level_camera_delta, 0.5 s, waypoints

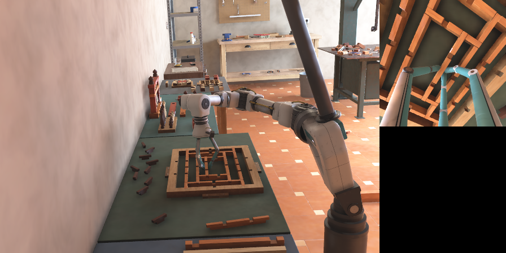R 28 692 1617, 4 100 -4, -100 4 0, 6, tips 0 -13 198, 4 6 197, -4 6 196. Base. Camera 710, -2 29 96, 100 6 0

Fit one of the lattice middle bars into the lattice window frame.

R500500500500500500501t500499500i501500500m499500500
